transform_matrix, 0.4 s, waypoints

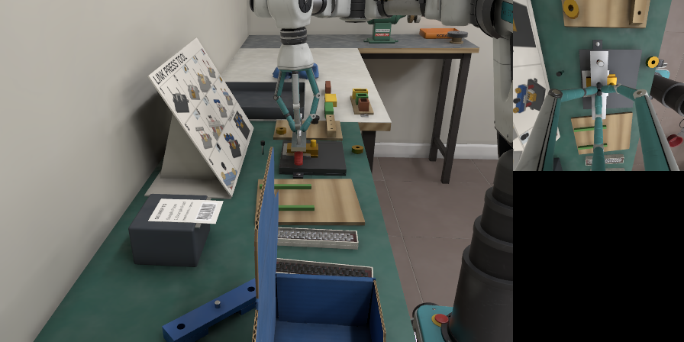R 473 -141 85, -7 1 -100, -88 46 7, 10, tips 0 -10 199, 11 6 200, -10 6 200. Base. Camera 409 926 480, 14 -89 -43, -99 -15 -2
matrix: -0.462 -0.884 -0.066 0.473 -0.887 0.462 0.014 -0.141 0.018 0.065 -0.998 0.085; gripper: 0.010; thumb: 0.000 -0.010 0.199; index: 0.011 0.006 0.200; middle: -0.010 0.006 0.200
base: 0.000 0.000 0.000

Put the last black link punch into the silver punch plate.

matrix: -0.462 -0.884 -0.067 0.473 -0.887 0.462 0.014 -0.141 0.018 0.065 -0.998 0.085; gripper: 0.022; thumb: 0.000 -0.016 0.199; index: 0.015 0.009 0.199; middle: -0.015 0.009 0.200
